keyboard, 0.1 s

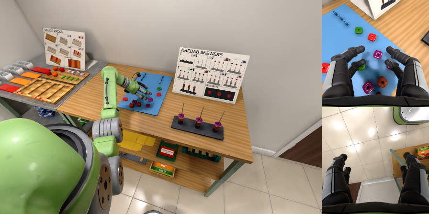R 545 739 6, 0 100 0, -88 0 48, 126, tips 18 -74 147, 18 74 147, -18 74 147, -18 -74 147. L -94 562 670, 63 71 31, 45 -1 -89, 49, tips 18 32 147, 18 -32 147, -18 -33 146, -18 33 147. Base. Head 29 46. Camera 1499, 0 72 70, 100 0 0

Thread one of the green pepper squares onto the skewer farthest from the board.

L> a8 f6 w10 x1
